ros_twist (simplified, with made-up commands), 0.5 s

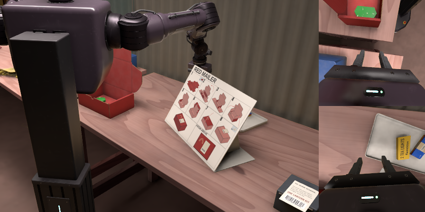R 580 -459 119, 15 -8 -99, -47 -89 0, 58. L 600 260 151, -19 -28 -94, -83 56 0, 44. Base. Camera -887 -420 724, 89 10 -45, 12 -99 1

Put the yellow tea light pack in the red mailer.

right_twist: {linear: {x: -0.100, y: -0.199, z: -0.061}, angular: {x: 0.01, y: 0.00, z: 0.11}}
right_gripper: {position: 0.058}
left_twist: {linear: {x: -0.001, y: -0.001, z: 0.000}, angular: {x: 0.00, y: 0.00, z: 0.00}}
left_gripper: {position: 0.044}
cmd_vel: {linear: {x: 0.000, y: 0.000}, angular: {z: 0.000}}
